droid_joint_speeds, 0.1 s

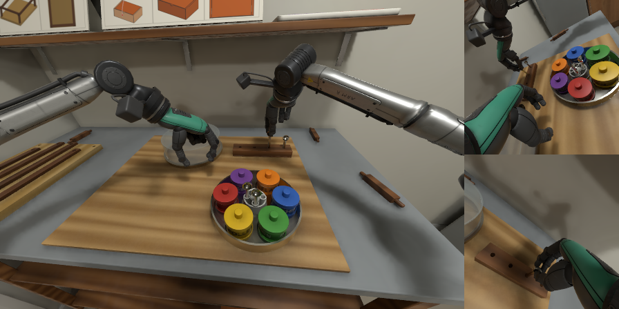R joints 112 23 -74 75 -122 82 -130, 712 -63 96, 1 -1 -100, 100 0 1, 3, tips 16 38 124, 24 58 125, 6 54 125, -10 40 63, -21 39 57. L joints 112 58 -75 107 103 -69 -11, 555 134 97, 1 -1 -100, -50 87 -1, 45, tips 14 -17 124, 23 -76 125, 6 -76 125, -10 -40 66, -21 -39 59. Torso joints 93. Base. Camera 250 10 329, 81 10 -58, 10 -99 -4

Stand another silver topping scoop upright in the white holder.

[0.13, 0.05, 0.06, 0.13, 0.09, 0.18, 0.02, 1.00, -0.006, -0.022, 0.005, 0.000, 0.000, 0.000, 0.003, 0.011, 0.004, 0.000, 0.000, 0.000, 0.000, 0.000, 0.000, 0.00, 0.00, 0.00, 0.00, 0.00, 0.00, 0.00, 0.54, 0.000, 0.000, 0.000, 0.000, 0.000, 0.000, 0.000, 0.000, 0.000, 0.000, 0.000, 0.000, 0.000, 0.000, 0.000, 0.000, 0.000, 0.000, 0.00]
